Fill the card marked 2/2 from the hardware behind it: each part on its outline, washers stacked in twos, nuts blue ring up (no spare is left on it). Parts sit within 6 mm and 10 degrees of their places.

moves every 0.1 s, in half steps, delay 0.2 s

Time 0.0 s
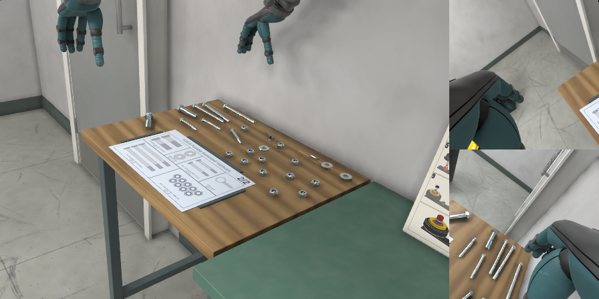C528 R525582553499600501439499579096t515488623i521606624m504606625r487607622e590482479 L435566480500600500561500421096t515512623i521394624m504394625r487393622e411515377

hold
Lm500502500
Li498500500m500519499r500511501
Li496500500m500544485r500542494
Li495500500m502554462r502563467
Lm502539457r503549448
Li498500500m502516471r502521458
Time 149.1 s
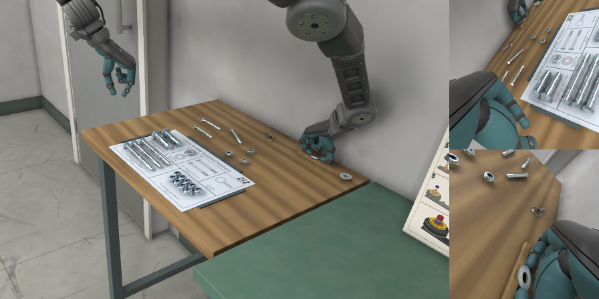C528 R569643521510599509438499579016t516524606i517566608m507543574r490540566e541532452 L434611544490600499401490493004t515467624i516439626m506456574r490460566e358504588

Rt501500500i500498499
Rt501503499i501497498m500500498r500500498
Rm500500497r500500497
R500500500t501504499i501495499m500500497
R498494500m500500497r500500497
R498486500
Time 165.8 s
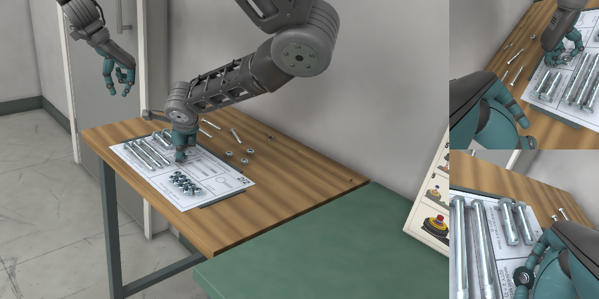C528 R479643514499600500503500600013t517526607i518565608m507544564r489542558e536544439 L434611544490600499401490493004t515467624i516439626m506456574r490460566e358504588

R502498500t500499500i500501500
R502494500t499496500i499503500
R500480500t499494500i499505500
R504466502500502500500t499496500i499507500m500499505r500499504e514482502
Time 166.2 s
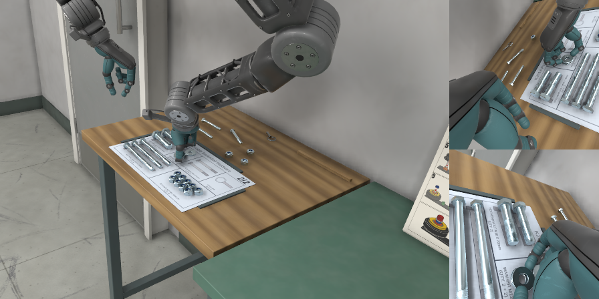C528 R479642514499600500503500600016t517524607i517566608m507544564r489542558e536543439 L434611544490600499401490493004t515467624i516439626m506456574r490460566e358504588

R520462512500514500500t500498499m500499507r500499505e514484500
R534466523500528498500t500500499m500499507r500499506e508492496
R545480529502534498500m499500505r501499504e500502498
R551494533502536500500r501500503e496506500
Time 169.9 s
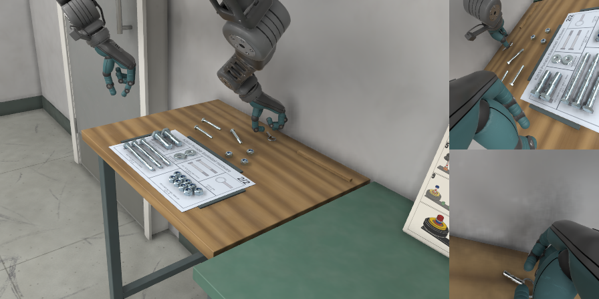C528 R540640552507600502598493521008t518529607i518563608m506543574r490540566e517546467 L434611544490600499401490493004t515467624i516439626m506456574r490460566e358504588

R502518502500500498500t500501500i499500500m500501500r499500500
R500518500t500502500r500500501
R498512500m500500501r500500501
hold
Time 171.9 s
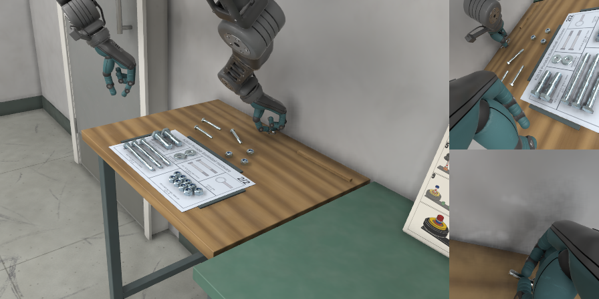C528 R541638551507600502599492514000t518536606i519553608m506543569r490540560e516546468 L434611544490600499401490493004t515467624i516439626m506456574r490460566e358504588

R490492480502534504500m500500497r500501497
R488496478500534504500e490498508
R488498476500534502500m500500497r500501498
R490498478500534502500
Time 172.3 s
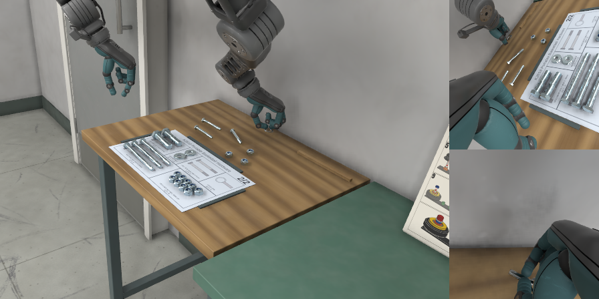C528 R538636547504600501599496490000t518536606i519553608m506543565r490541557e514546468 L434611544490600499401490493004t515467624i516439626m506456574r490460566e358504588

R488500478500534504500
R490500478500534504500m500502499r500501500
R490502478500534504500
R490504478500534504500e492496512
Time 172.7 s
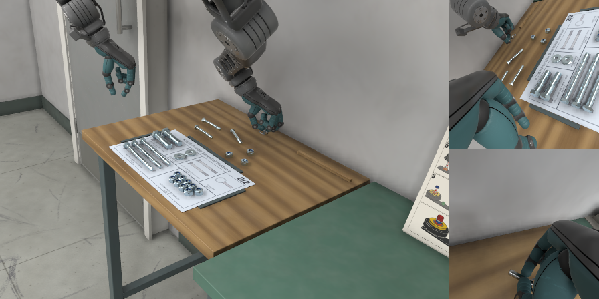C528 R536636541502600500592499461000t518536606i519553608m506545563r490543556e512547470 L434611544490600499401490493004t515467624i516439626m506456574r490460566e358504588

R492508482500534504500e492488520
R496510488500532502500e482486524
R498508492500520502500
hold
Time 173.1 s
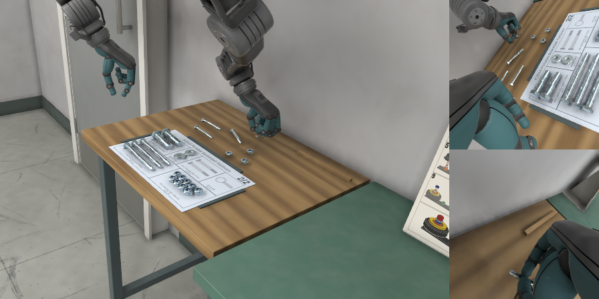C528 R534638538500600501581501442000t518536606i519554608m506545562r490543556e509545473 L434611544490600499401490493004t515467624i516439626m506456574r490460566e358504588

hold
hold
R498512500500502500500
R498524500
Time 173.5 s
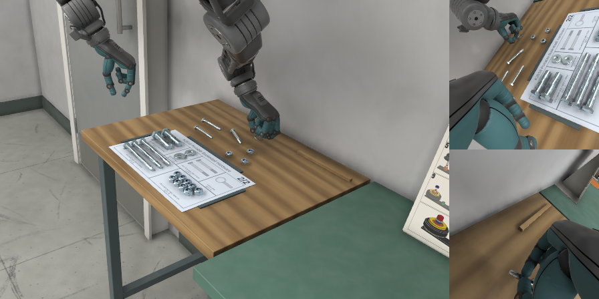C528 R534638538499600500580501440000t518536606i519554608m506545562r490543556e508545474 L434611544490600499401490493004t515467624i516439626m506456574r490460566e358504588

R496528502
R500522502
R500512500
hold
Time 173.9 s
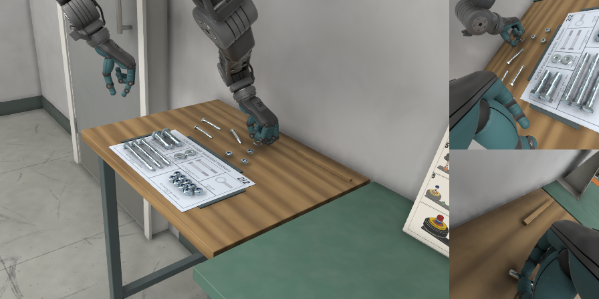C528 R534644538499600500579501439000t517536606i519554608m506545562r490543556e501543480 L434611544490600499401490493004t515467624i516439626m506456574r490460566e358504588

R500500500500502500500
R500500500
Rt501504498
Rt501503499i501495497
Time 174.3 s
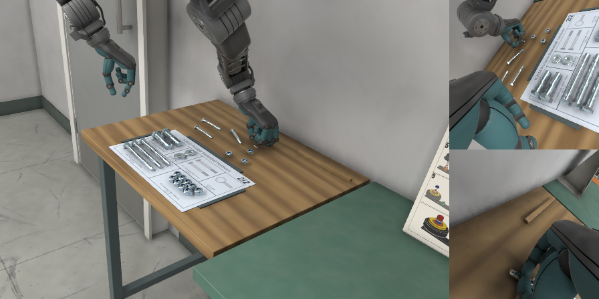C528 R533644538499600501579501438000t517536606i519554608m506545562r490543556e499542481 L434611544490600499401490493004t515467624i516439626m506456574r490460566e358504588

Rt500501500i500498499
R500498500t500499500i500501500
Rt500497500i500504500
R500494500t500495501i499506500
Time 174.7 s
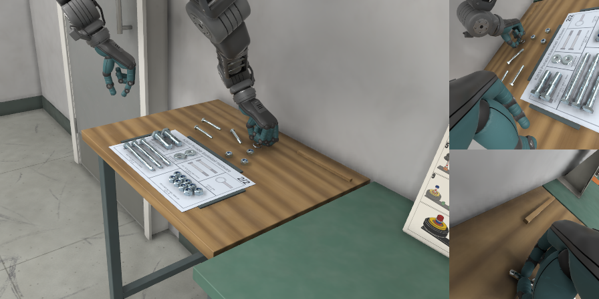C528 R533644538499600500579501438000t518536606i519554608m506545562r490543556e500542481 L434611544490600499401490493004t515467624i516439626m506456574r490460566e358504588

R500480500t500497500i499507500m500499505r500498504
R500464498500498500500m500498507r500497506
R500454490500488500500m500498507r500498507e573514443
R496452484500478502500m500500506r500499505
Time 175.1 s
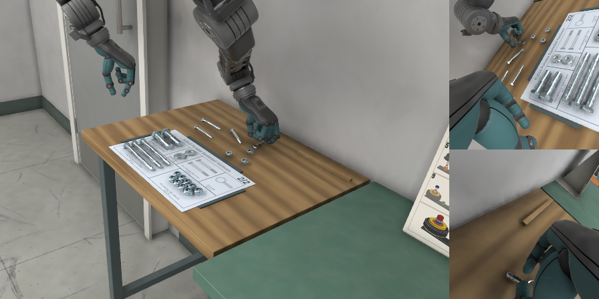C528 R534638538499600501580501439005t517532606i518562608m506544568r490540561e507545475 L434611544490600499401490493004t515467624i516439626m506456574r490460566e358504588

R491458468498472502500m500500505r500500504
R485466456500466502500m500500502
R481476444500464504500m500500501
R481482438498462504500
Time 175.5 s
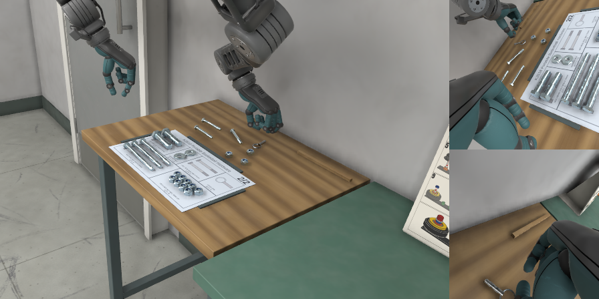C528 R532629530498600500591502459005t517532606i518562608m506543573r490540566e522547459 L434611544490600499401490493004t515467624i516439626m506456574r490460566e358504588

R479486440498462502500
R479486440500462502500m500500501e545486431
R481486438500462504500e545480433
R483486438498464504500e539478433
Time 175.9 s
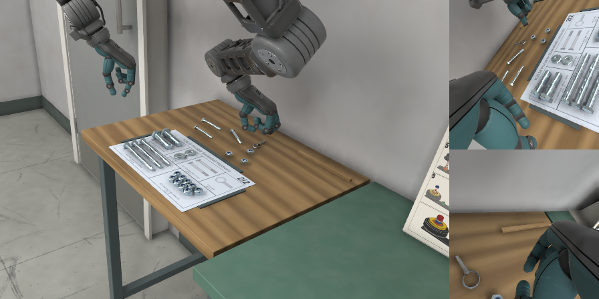C528 R527626516497600499599503487005t517532606i518562608m506543574r490540566e533546442 L433611544490600499401490493004t515467624i516439626m506456574r490460566e358504588

R481488438498464504500e533478435
R481488440500462504500e531474435
R483486440500462502500e529470435
R483486440500464502500
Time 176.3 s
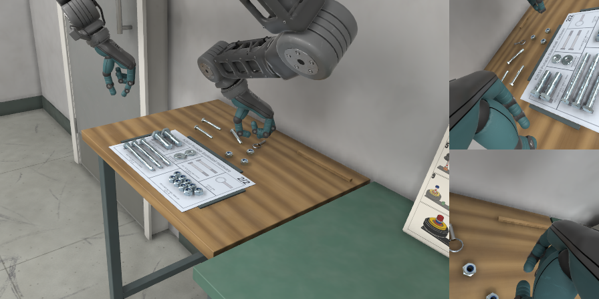C528 R524623504496600498599505511005t517532606i518562608m506543574r490540566e541541427 L434611544490600499401490493004t515467624i516439626m506456574r490460566e358504588

R481486440498464502500
R481486438498462502500
R483486438500462504500
R483488438500464504500e515456438
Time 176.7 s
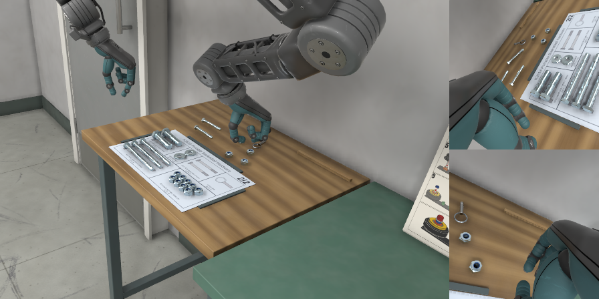C528 R520620491496600496592505539005t517532606i518562608m506543574r490540566e545534413 L434611544490600499401490493004t515467624i516439626m506456574r490460566e358504588

R483486440500464502500
R481486440500462502500
R481488438498462504500
R481488438498464504500
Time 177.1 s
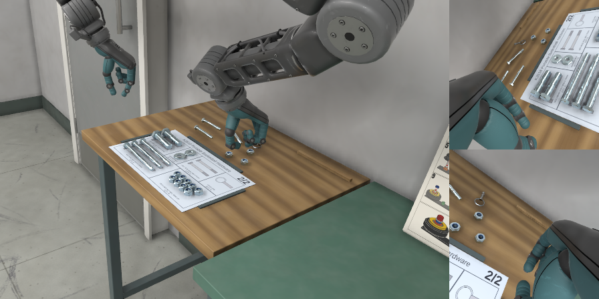C528 R515617476496600494575507566005t517532606i518562608m506543574r490540566e547524399 L434611544490600499401490493004t515467624i516439626m506456574r490460566e358504588

R483486440500464502500
R483486440500462502500
R481486438500462504500
R481486438500464504500e465454427
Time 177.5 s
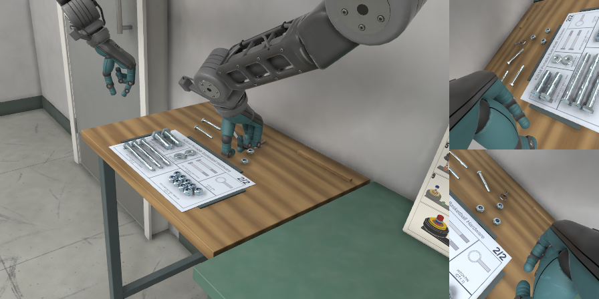C528 R512614464496600493556508582005t517532606i518562608m506543574r490540566e545514384 L434611544490600499401490493004t515467624i516439626m506456574r490460566e358504588

R483488444500466502500e461460433
R485490454500472502500e467464447
R491492470500482502500
R498496488500492500500
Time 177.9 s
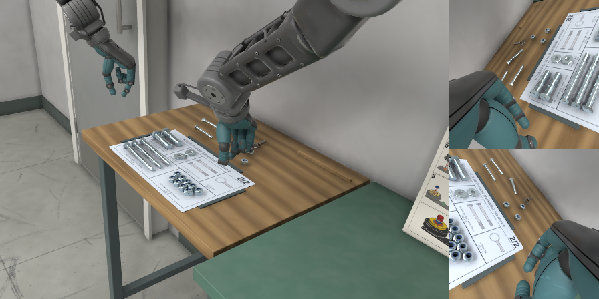C528 R508611452497600492534509594005t517532606i518562608m506543574r490540566e538505370 L434611544490600499401490493004t515467624i516439626m506456574r490460566e358504588

hold
hold
hold
hold
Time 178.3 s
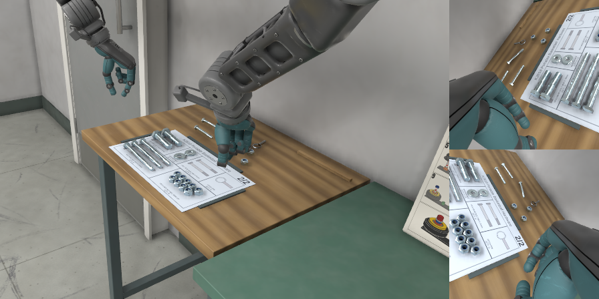C528 R508611451497600491530509595005t517532606i518562608m506543574r490540566e536504369 L434611544490600499401490493004t515467624i516439626m506456574r490460566e358504588

R500502500 L500502500
R500512500e500512500 L500512500e500512500
R500528500e500526500 L500526500e500526500
R500536500e500536500 L500534500e500536500
R500532500e500532498 L500532500e500532500
R500518500e498520498 L500520500e500520502
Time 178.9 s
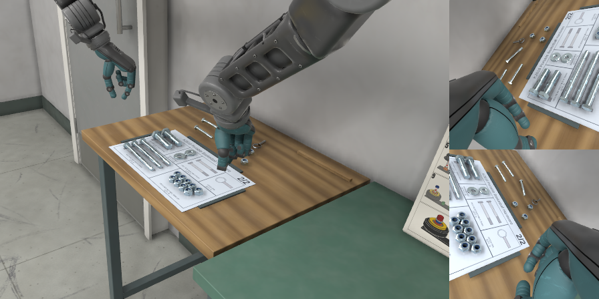C528 R508615451497600491530509595005t517532606i518562608m506543574r490540566e537509369 L434615544490600499401490493004t515467624i516439626m506456574r490460566e357509588

hold
hold
hold
hold
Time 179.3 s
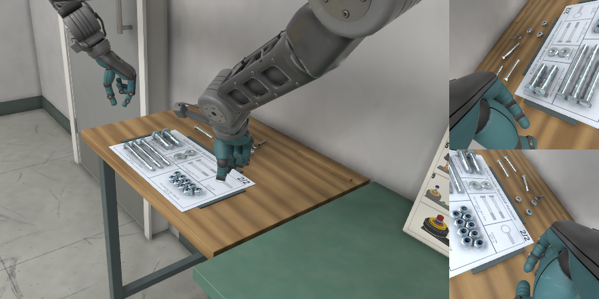C528 R508618451497600491530509595005t517532606i518562608m506543574r490540566e536511369 L434618544490600499401490493004t515467624i516439626m506456574r490460566e358512588

R506504516500492500500t500499500i500501499
R513508536500484500500
R521512560502476502500
R527516578502470502500
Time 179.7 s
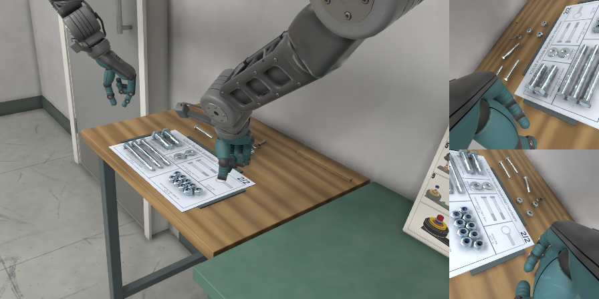C528 R509619454497600491525509596006t517532606i518563607m506543574r490540566e538513371 L434619544490600499401490493004t515467624i516439626m506456574r490460566e358512588

R532516585504466502500
R534516587504464500500e554506591
R534518587502462500500e554500605
R534518589502462502500e550490615
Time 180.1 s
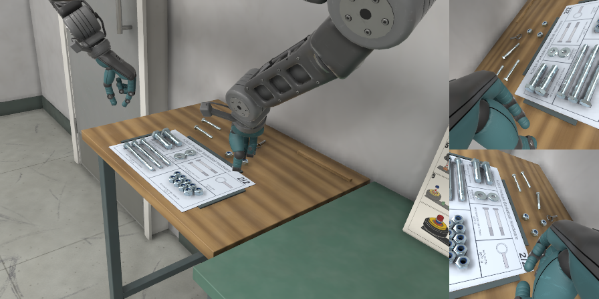C528 R516623472498600493500507600007t517531606i518563607m506543574r490540566e548516387 L434619544490600499401490493004t515467624i516439626m506456574r490460566e358512588

R532518587504464502500e544480627
R534518587504464500500
R534518587502464500500
R534516585502466502500
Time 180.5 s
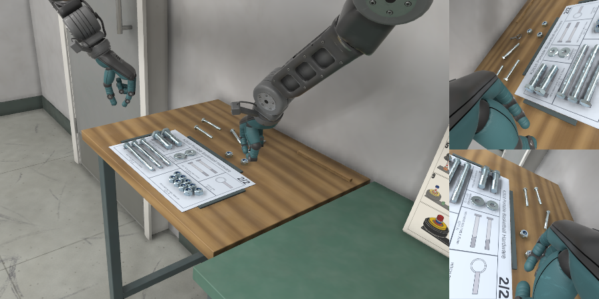C528 R523627491500600495472504596007t517531606i518563607m506543574r490540566e558512415 L434619544490600499401490493004t515467624i516439626m506456574r490460566e358512588

R529512573504472502500
R523510562504476500500e486488594
R519510552502478500500e483500572
R521512560500474500500e479510566
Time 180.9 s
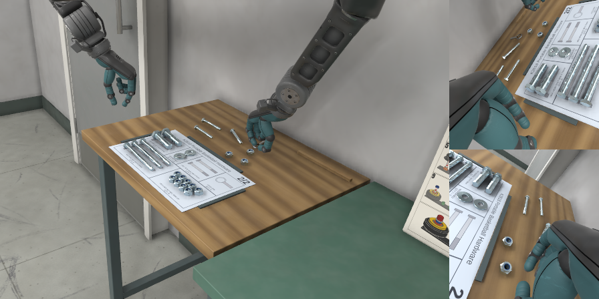C528 R529630509500600498450502586007t517531606i518563607m506543574r490540566e558506442 L434618544490600499401490493004t515467624i516439626m506456574r490460566e358512588

R527516576502470500500
R532518587504466500500
R532516589504464502500e457558563
R527514578504468502500e457566545
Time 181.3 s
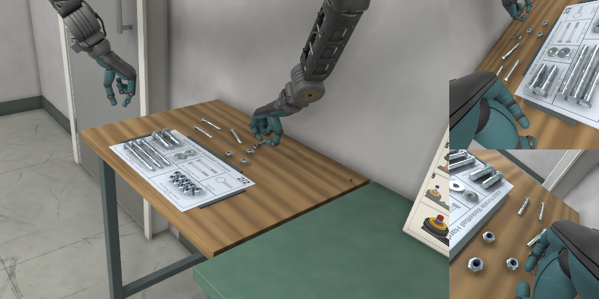C528 R535633526500600499430500572007t517531606i518563607m506543574r490540566e551511458 L434619544490600499401490493004t515467624i516439626m506456574r490460566e358512588

R523514558502476500500e459560535
R515508538502486498500e470540523
hold
hold
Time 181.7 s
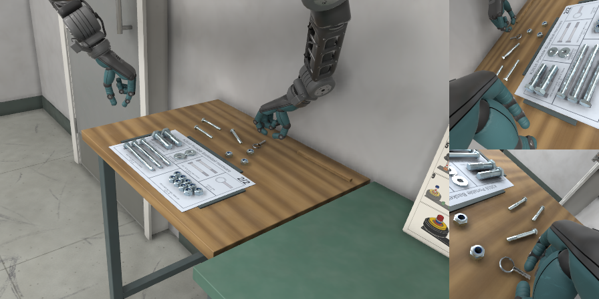C528 R539636537499600500420499560007t517531606i518563607m506543574r490540566e543523466 L434619544490600499401490493004t515467624i516439626m506456574r490460566e358512588

R504500498500500500500
hold
hold
R498502502
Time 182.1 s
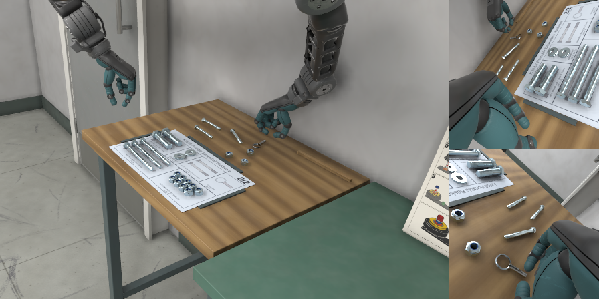C528 R539635537499600500420499560007t517531606i518563607m506543574r490540566e543523467 L434619544490600499401490493004t515467624i516439626m506456574r490460566e358512588

R490508504
R478514510e492520500
R470526513e484534500
R470534513e476540504
R480530510e474536504
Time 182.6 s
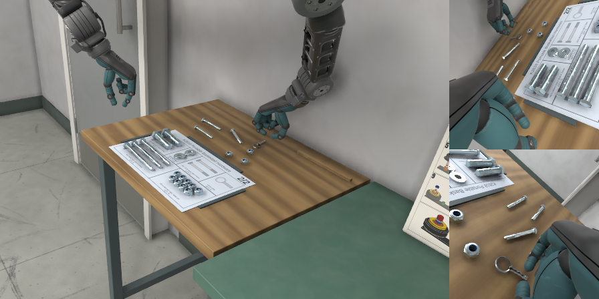C528 R536638539499600500420499560007t517531606i518563607m506543574r490540566e540527467 L434619544490600499401490493004t515467624i516439626m506456574r490460566e358512588

R492524504e480530502
hold
R500504498
hold
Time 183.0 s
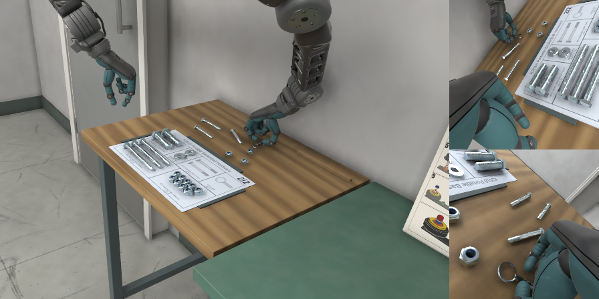C528 R533644540499600500420499560007t517531606i518563607m506543574r490540566e536533468 L434619544490600499401490493004t515467624i516439626m506456574r490460566e358512588

hold
R500500500t500505500i500496500
hold
Ri500496500
Ri500496500
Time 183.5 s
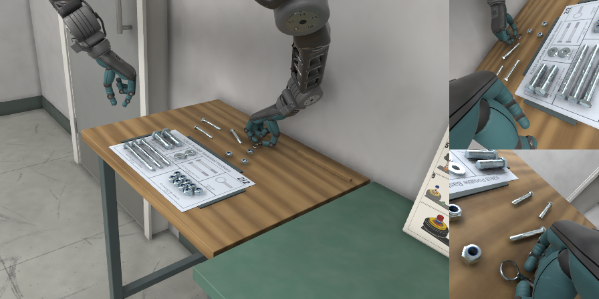C528 R533644540499600500420499560002t517535606i518560607m506543574r490540566e536533467 L434619544490600499401490493004t515467624i516439626m506456574r490460566e358512588

Rt500501500i500496500
Rt500501500i500496500
Rt500497500i500496500
Rt500498500i500500501
